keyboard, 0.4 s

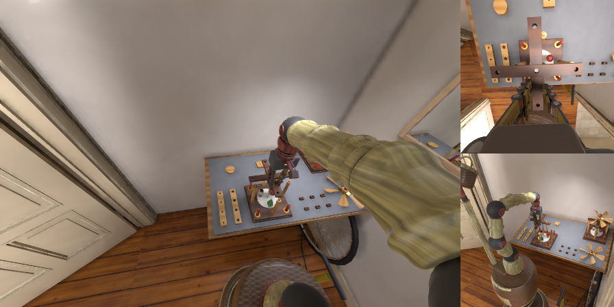R 190 556 363, 0 100 0, 99 0 15, 25. Base. Camera 825, 0 72 69, 100 0 0

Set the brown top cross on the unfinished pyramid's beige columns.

> d23 f6 w3 x25
